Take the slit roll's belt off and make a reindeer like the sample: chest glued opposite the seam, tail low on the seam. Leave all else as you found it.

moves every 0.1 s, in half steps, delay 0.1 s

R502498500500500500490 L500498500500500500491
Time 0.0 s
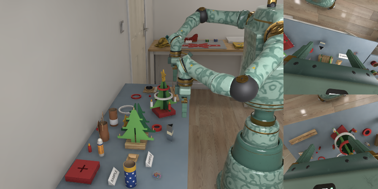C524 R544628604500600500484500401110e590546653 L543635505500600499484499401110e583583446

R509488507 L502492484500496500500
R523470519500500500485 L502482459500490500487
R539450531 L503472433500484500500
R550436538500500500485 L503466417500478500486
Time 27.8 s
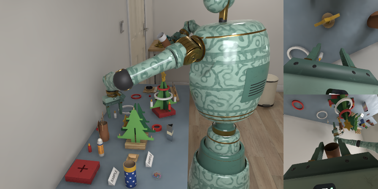C524 R537594632434558453558500419045e637596669 L456664565503600503413504452062e476589497

L560408552511538490500
L559410550513538490500
L557408551513538490500
L558408553513538490500
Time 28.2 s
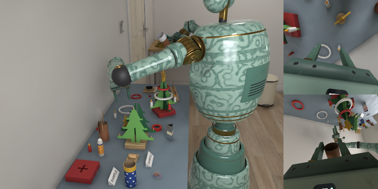C524 R537594632434558453558500419045e637596669 L468645575511599509404513477062e475586499

L560408552515538490500
L560408552515538492500
L557410549515538492500
L557410551515536494500
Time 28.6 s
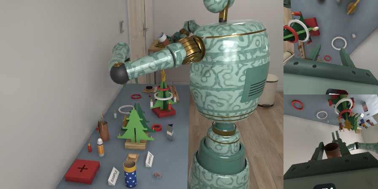C524 R537594632434558453558500419045e637596669 L480626586520597515402520506062e472586507

L559408550517536494500
L559410550519536493500
L559410550520536495500
L557410551520534495500
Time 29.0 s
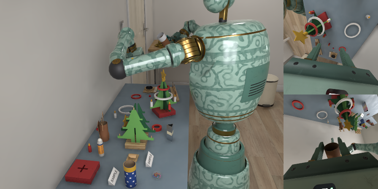C524 R537594632434558453558500419045e637596669 L493607597529593521408521534062e470584519

L557410551520534495500e494486574
L557410549522534497500e498484577
L557408551522534497500
L557408549522532497500
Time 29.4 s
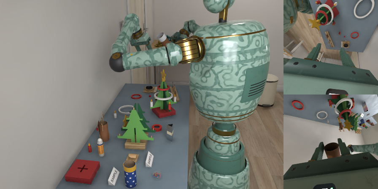C524 R537594632434558453558500419045e637596669 L503591606536590526418517555062e469581531

L559408550524532497500
L557410551524532499500
L555412549524530499500e521470580
L545430536520524499500
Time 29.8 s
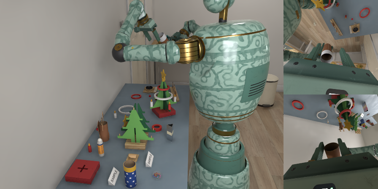C524 R537594632434558453558500419045e637596669 L516570618544584531436505577062e473572551

L530454524514516500500
L514476510
L505492503504502499500
hold
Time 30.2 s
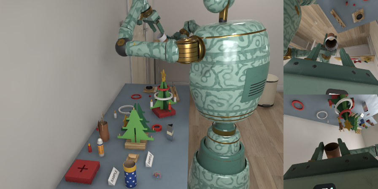C524 R537594632434558453558500419045e637596669 L520563622547582533442501581062e475569557

hold
hold
hold
L505514503505500491500
L511528509508500487500
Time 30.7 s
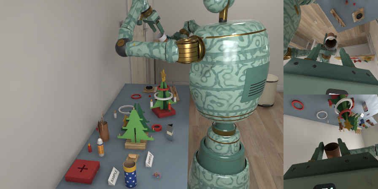C524 R537594632434558453558500419045e637596669 L521564622548580534442500581062e475572557

L516536512508500487500
L520534513507500491500
L524532513
L522528513502500498500
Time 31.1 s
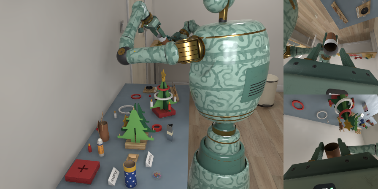C524 R537594632434558453558500419045e637596669 L524571624554575538442501581062e475580557

L513518508
hold
hold
L500498498500500500497
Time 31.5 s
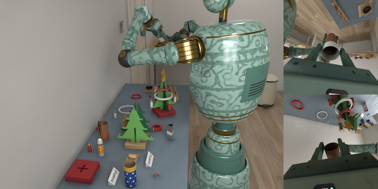C524 R537594632434558453558500419045e637596669 L526574626554575538442501581062e477584558

hold
L500498500500500500497
hold
L502500498500500500497
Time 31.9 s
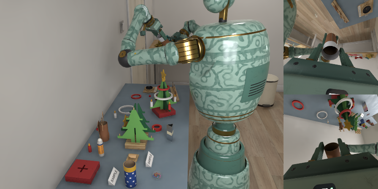C524 R537594632434558453558500419045e637596669 L526574626554575538442501581056e477584558

L502500498
L502500500500500500497
hold
L500498500500500500497
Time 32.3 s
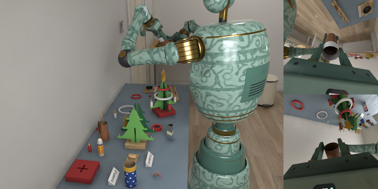C524 R537594632434558453558500419045e637596669 L526574626554575538442501581050e477584558

L500498498
hold
hold
hold
L500498500495500509500
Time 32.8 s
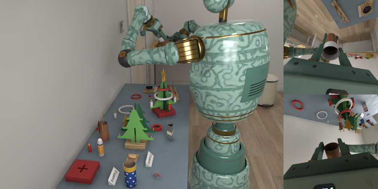C524 R537594632434558453558500419045e637596669 L526574626554575538442501581048e477584558

L500496498490500516500
L497490496490500516500
L493484493e499472506
L488478489e498482500
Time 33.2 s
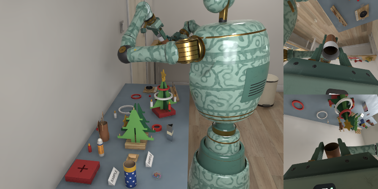C524 R537594632434558453558500419045e637596669 L526574626548581534442500581049e476578559

L488478489500500500500
hold
L500494498
hold
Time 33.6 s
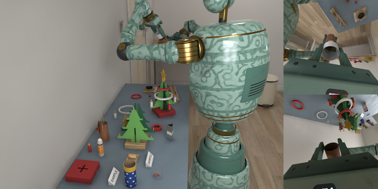C524 R537594632434558453558500419045e637596669 L524570624547581534442500581049e476575559

hold
hold
L487496494496496501500
L470496488494492501500
L441516484488482500500
